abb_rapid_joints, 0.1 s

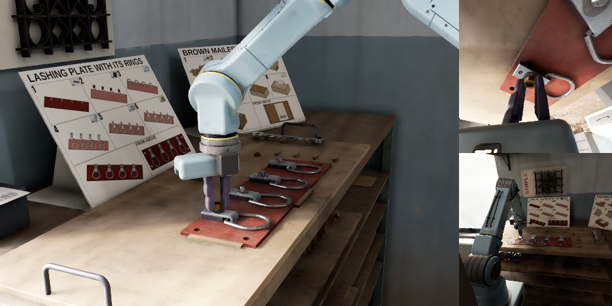R joints 2 46 13 90 -27 54 -135, 628 59 871, -1 0 -100, -68 -73 1, 16. Torso joints 493. Base. Camera 256 816 1187, 41 -87 -26, -91 -42 -2
MoveAbsJ [2.1,45.8,12.8,89.6,-27.2,54.0,-135.4], vmax, fine, tool0;
g_MoveTo 16.1;
Set_torso [493.3];
Set_base [0.0,0.0,0.0];

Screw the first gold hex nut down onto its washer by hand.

MoveAbsJ [-3.3,45.0,5.2,90.0,-19.8,53.2,-112.6], vmax, fine, tool0;
g_MoveTo 0.0;
Set_base [0.1,0.0,0.0];
